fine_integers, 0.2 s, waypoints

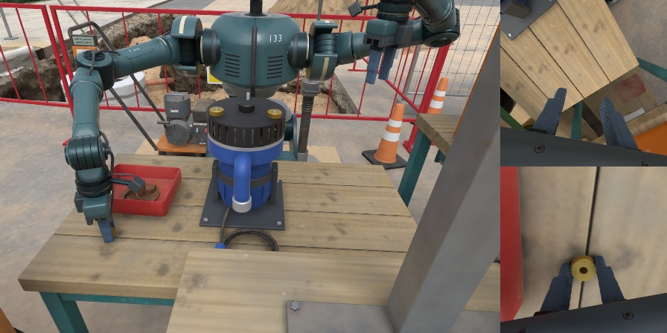R 584 -310 736, -1 -1 -100, 94 34 -1, 29. L 362 294 1052, 0 -1 -100, -67 75 -1, 44. Base. Camera 1110 24 1260, -85 -2 -53, -4 100 3
58357,-30972,73600,-18096,-25649,209,2920,36191,29381,105226,11179,-29353,180,4417,0,0,0

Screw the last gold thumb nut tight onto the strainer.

58356,-30969,73800,-18177,-25704,211,26,36210,29367,105202,11121,-29373,129,4417,-56,-7,1
